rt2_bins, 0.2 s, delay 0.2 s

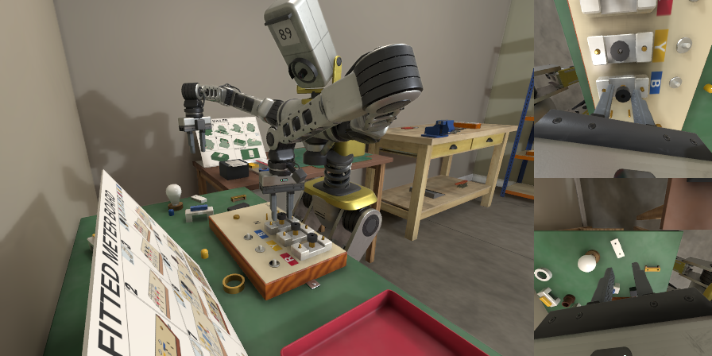R 380 -279 1001, 0 -1 -100, -97 -24 0, 32. L 278 159 880, -1 0 -100, 96 -27 -1, 31. Base. Camera 621 705 1183, -46 -84 -29, -87 49 -2

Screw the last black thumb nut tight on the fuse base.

0 128 128 128 128 128 128 180 128 128 128 128 128 129 254 128 128 128
